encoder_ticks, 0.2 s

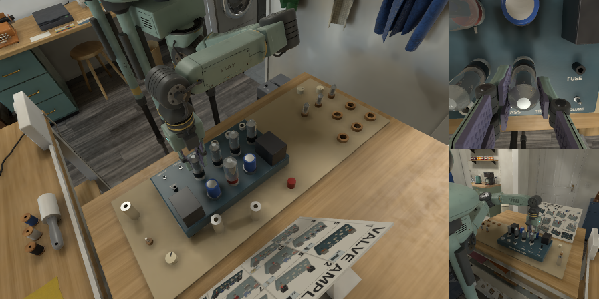R joints -19 110 77 111 67 94 97, 552 -286 138, 0 0 -100, -21 -98 0, 28. Torso joints 617. Base. Camera 925 -459 655, -50 38 -77, 71 70 -12
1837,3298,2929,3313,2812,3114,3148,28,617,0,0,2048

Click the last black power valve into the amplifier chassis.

1838,3288,2943,3321,2822,3104,3146,19,616,0,0,2048
